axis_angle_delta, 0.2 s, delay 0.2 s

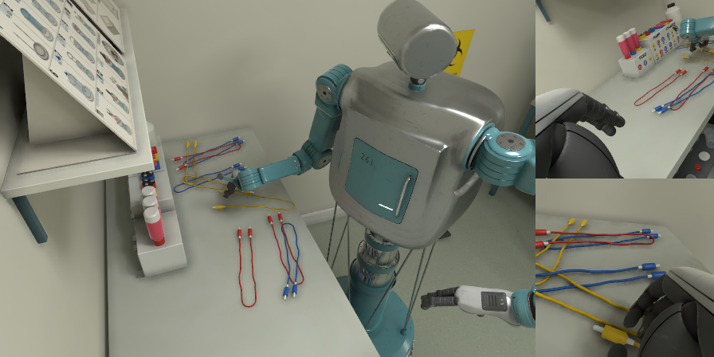R 292 -502 25, 33 -41 -85, -77 -63 0, 12, tips 18 28 107, 17 66 108, 6 44 74. L 292 327 250, -18 -34 -92, -64 75 -15, 96, tips 15 12 123, 21 -106 124, 4 -106 125. Base. Camera 884 410 978, -51 -58 -64, -75 66 0

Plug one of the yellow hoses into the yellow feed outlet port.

right position: 0.6 -0.3 -1.0; rotation: -0.03 -0.32 0.95 0.3; gripper: 1.2; thumb: 0.0 -0.1 0.0; index: 0.0 0.0 -0.1; middle: 0.0 0.0 0.0
left position: 0.0 0.0 0.0
base: 0.0 0.0 0.0
